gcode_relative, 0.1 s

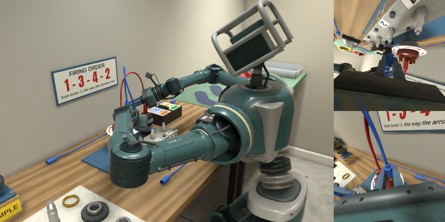R 532 92 1027, 71 60 -38, 65 -76 0, 18. L 422 167 991, 41 -72 -57, 87 50 0, 18. Base. Camera -242 906 1466, 53 -75 -39, -82 -57 -1

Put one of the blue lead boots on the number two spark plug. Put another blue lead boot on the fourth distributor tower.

T1 G91 G1 X-1.5 Y1.8 Z-6.0 A0.0 B0.0 C0.0 S0.0
T2 G91 G1 X-2.3 Y-2.2 Z-6.9 A0.0 B0.0 C0.0 S0.0
